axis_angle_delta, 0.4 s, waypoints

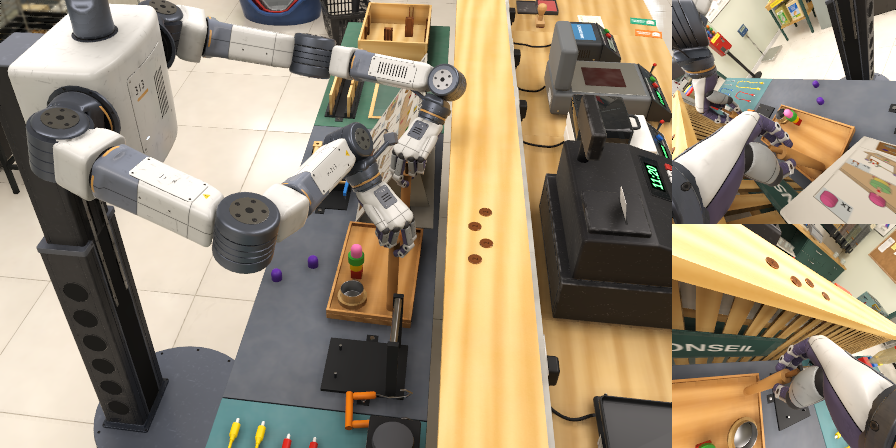R 601 -64 999, 1 1 -100, 81 -58 0, 16, tips 14 32 124, 24 63 125, 6 63 125, -10 41 57, -21 40 52. L 611 166 999, 0 0 -100, 56 83 0, 15, tips 16 -32 124, 24 -63 126, 6 -62 125, -10 -41 57, -22 -41 52. Camera 659 -1074 1887, -13 76 -64, 99 15 -2

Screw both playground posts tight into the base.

right position: -0.2 0.0 0.0; rotation: -0.04 0.01 1.00 21.4; gripper: 2.3; thumb: 0.1 -0.3 0.0; index: -0.1 0.2 0.0; middle: 0.0 0.4 0.0; ring: 0.0 0.0 0.0; little: 0.0 -0.1 0.1
left position: -0.1 0.1 0.0; rotation: 0.02 -0.01 1.00 22.1; gripper: 2.2; thumb: 0.0 0.3 0.0; index: 0.0 -0.4 0.0; middle: 0.0 -0.4 0.0; ring: 0.0 0.0 0.1; little: 0.1 0.1 0.0
